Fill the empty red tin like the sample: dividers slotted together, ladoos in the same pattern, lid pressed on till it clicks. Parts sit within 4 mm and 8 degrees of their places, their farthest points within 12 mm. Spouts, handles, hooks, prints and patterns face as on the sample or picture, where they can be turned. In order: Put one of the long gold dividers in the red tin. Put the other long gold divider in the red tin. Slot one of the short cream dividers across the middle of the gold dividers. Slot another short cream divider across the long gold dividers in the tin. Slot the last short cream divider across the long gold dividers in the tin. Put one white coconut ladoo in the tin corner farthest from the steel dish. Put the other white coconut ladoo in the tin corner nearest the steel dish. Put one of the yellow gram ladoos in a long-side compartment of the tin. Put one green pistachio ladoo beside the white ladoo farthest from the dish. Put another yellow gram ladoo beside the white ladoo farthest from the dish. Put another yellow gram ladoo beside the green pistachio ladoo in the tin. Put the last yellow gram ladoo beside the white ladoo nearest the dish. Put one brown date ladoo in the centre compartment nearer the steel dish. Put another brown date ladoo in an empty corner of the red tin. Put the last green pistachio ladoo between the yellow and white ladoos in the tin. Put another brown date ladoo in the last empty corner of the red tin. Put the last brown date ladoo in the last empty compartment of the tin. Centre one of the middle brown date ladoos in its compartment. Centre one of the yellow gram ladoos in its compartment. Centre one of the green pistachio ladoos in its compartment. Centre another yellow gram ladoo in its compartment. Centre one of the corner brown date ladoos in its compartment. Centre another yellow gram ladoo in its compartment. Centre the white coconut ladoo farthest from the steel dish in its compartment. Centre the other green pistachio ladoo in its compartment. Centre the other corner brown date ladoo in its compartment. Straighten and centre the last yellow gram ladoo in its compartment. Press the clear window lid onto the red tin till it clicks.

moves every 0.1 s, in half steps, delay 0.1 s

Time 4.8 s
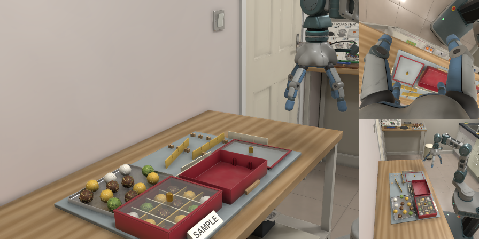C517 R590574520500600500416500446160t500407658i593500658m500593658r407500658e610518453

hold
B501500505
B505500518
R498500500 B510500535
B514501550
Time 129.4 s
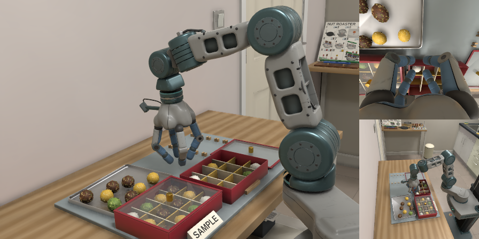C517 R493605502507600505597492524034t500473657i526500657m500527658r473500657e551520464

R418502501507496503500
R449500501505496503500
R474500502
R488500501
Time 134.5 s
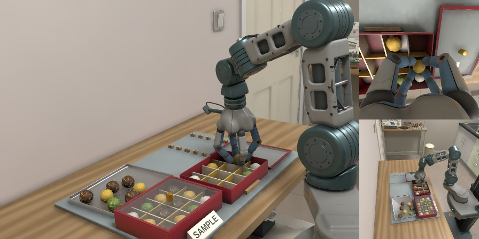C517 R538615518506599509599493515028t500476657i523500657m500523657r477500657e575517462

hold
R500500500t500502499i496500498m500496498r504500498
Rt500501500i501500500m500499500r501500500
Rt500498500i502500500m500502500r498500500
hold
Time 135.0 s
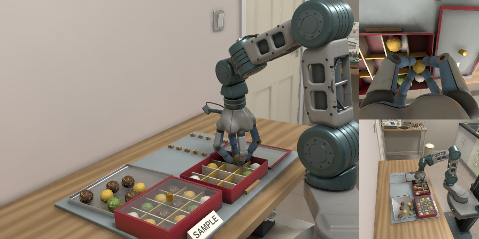C517 R538615518506599509599493515029t500476657i524500657m500524657r476500657e574517462

hold
hold
R500490500t500499500i501500500m500501500r499500500
R500470500
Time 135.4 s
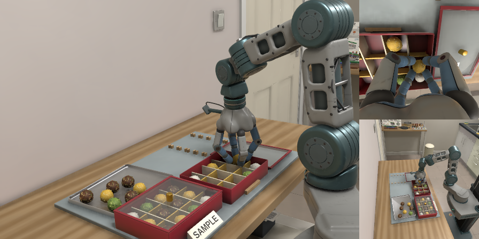C517 R538614518506599509599493515031t500475657i525500657m500525657r475500657e574517462

R486456493498498500500i501500500m500501500r499500500
R459454482498498498500i501500500m500501500e493500495
R430466470495496497500m500501500
R405486459493496497500
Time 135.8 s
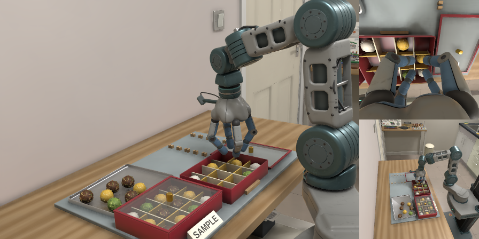C517 R533606516506599508598492516033t500474657i526500657m500526657r474500657e575517461

R392498454494496499500r499500500
R389502451494494499500
R391502450494494499500t500499500
R389502451493494497500
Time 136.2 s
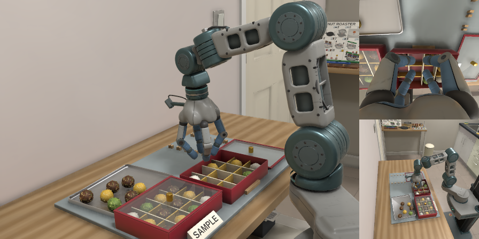C517 R510605506507600503598492520033t500474657i526500657m500526657r473500657e562518462

R389502453492494500500
R389502453492494500500
R394502454494496499500
R398504455494496499500e423526504
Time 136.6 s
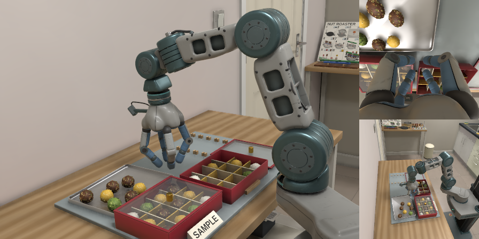C517 R486605496509600498597492524034t500473657i526500657m500527657r473500657e544521464

R416502463494496501500
R443500475496496501500
R466500485
R482500492
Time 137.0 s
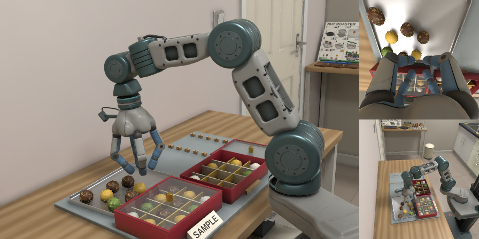C517 R470606488510599495596492527034t500473657i526500657m500527657r473500657e530526464

hold
R500500500
hold
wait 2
R500514500
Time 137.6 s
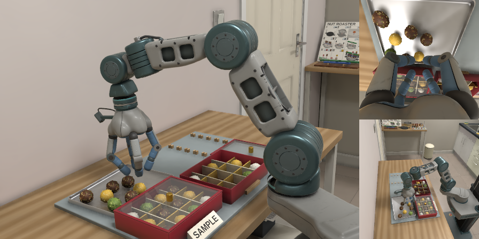C517 R469606488509599495596492527034t500473657i526500657m500527657r473500657e528526464

R502528500
R502534500
R502534500
R500532500
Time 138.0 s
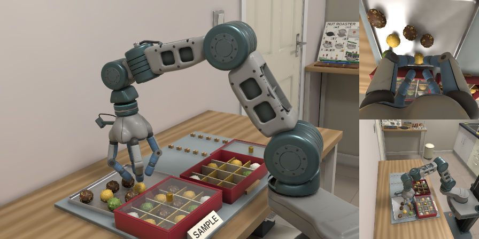C517 R469610488510599495596492527034t500473657i526500657m500527657r473500657e527527464

R500532500
R500528500
R500524500
R502514500
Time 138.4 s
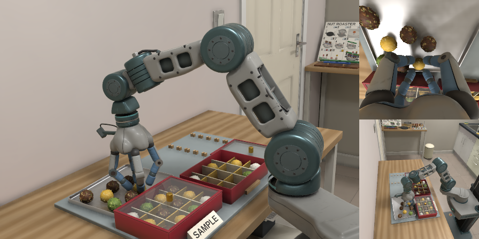C517 R469617488509599495596492527034t500473657i526500657m500527657r473500657e526528465

hold
R500500500
hold
Rt500503500i496500500m500495500r504500500
hold
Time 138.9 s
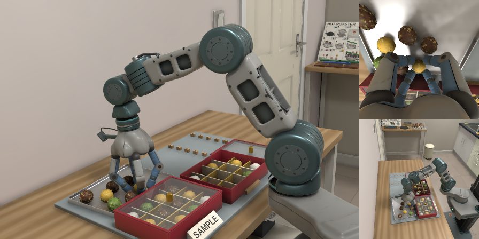C517 R469619488509599495596492527034t500473657i526500657m500527657r473500657e526528465

Rt500503500i496500500m500495500
Rt500499500i498500499m500498499r501500499
Rt500503499i494500497m500493497r506500497
Rt500505498i491500496m500491496r509500496
Rr508500497
hold
R500496500
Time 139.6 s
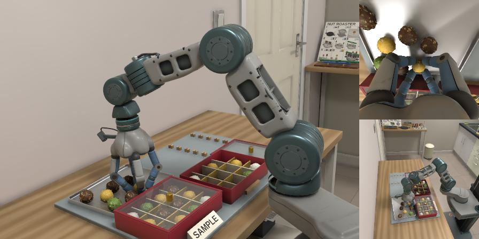C517 R469619488509599495596492527028t500475657i523500657m500523657r476500657e526528465

R500478500
R500458500
R500446500
R506442499
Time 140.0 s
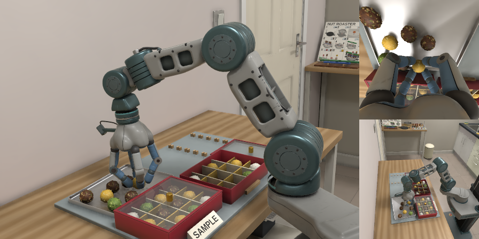C517 R469613488509599495596492527028t500475657i523500657m500523657r476500657e527527464

R527446500500502500500
R556456504
R583476506498504500500
R600492507498506500500e590476499
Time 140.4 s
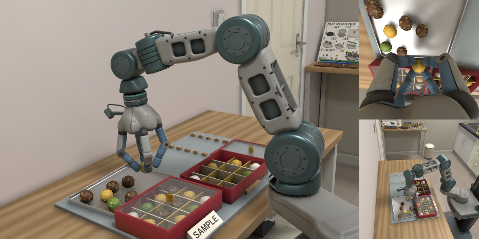C517 R477603488509600495596493526028t500475657i523500657m500523657r476500657e534523463

R608498507500506498500e595480496
R612498506500506498500
R610500505500506498500
R608500505500506498500
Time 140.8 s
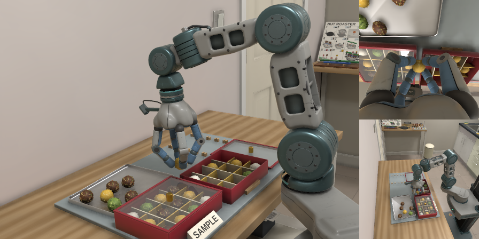C517 R500602489508600495597493522028t500475657i523500657m500523657r476500657e554519461

R608500507500506500500
R608502507498506500500
R602508506498506498500
R587520506500506498500
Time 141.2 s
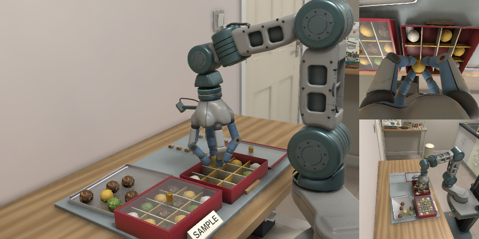C517 R524603490507600494598494518028t500475657i523500657m500523657r476500657e573517456

R552534503
R521544502
R504546501
R500538500
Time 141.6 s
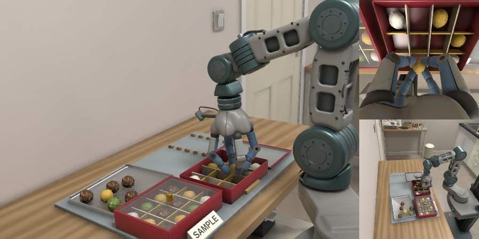C517 R533611491508599494599493516028t500475657i523500657m500523657r476500657e580517453

R500522500
Ri493499497r507499497
Ri493499497m500492496r507499497
Ri493499497r507499497
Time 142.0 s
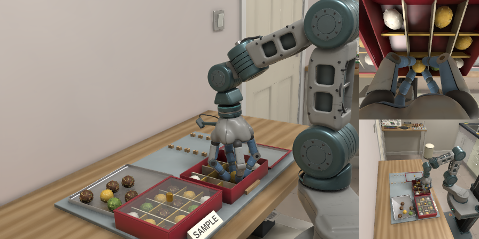C517 R533615491508599494599493516028t500476656i523500657m500523657r476500657e578517455

Rt500503499i494499498m500494497r505499498
Rt500501499i498500499m500498499r502500499
R498498500t500499500i501500500m500501500r499500500
R498480500m500501500
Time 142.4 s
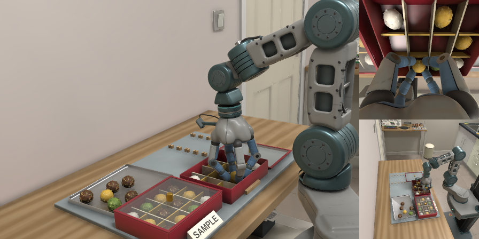C517 R533615491508599494599493516029t500476656i523500657m500523657r476500657e578517455

R494462499t500499500i501500500r499500500
R474454495498494500500
R447458493498486500500
R416476490497478503500i501500500m500503500e452500525
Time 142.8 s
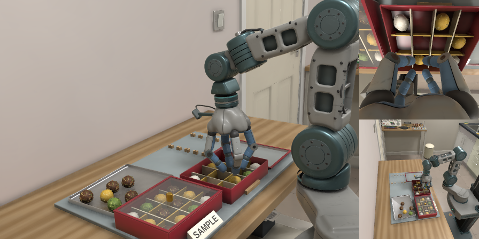C517 R530607490508600494598494518031t500474656i525500657m500524657r475500657e579517453

R395492486497474505500t500499501i502500500r499500500
R386500484495472505500
R382502483495472505500r499500501
R384502484497472507500
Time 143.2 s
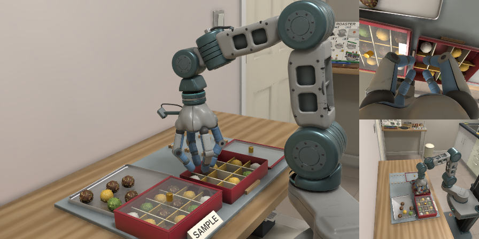C517 R507605487507599492593497537034t500473657i526500657m500527657r474500657e565517459

R384502484497470507500
R384502484497470507500
R384502484497472507500
R384502484497472507500
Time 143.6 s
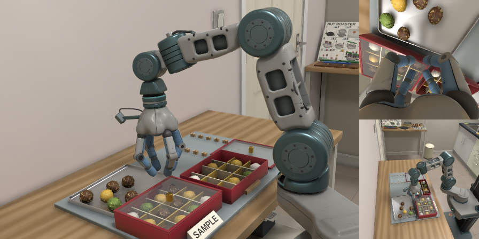C517 R482605484505599491583501556035t500473657i527500657m500527657r473500658e546521463

R386502484497472507500
R390502485497474507500
R403500486498476509500
R428500491499482506500
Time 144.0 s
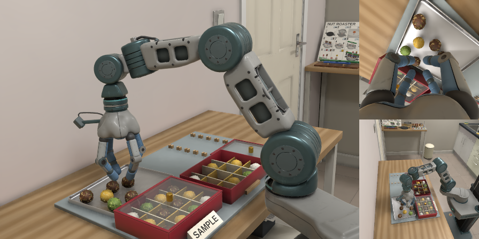C517 R458605481503599490570505572035t500473657i527500657m500527657r474500658e525528465

R452500494501488504500
R475500497500494502500
R487500499
hold
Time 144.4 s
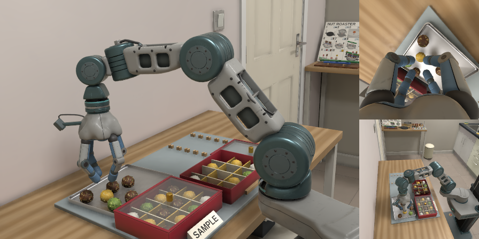C517 R449606480502599490563507577035t500473657i527500657m500527657r474500658e515532465

hold
hold
R500514500e504508507
R500528500
R500534500498498500500
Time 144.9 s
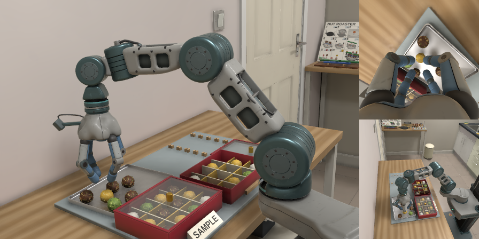C517 R449607480501599490564507577035t500473657i527500657m500527657r474500658e515533465

R500534500
R500534500500500502500
R502532500
R502528500
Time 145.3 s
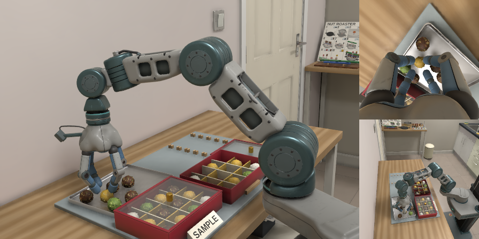C517 R449614480501599489563508577035t500473657i527500657m500527657r474500658e515535466

R500524500
R498514500
R500504500
hold
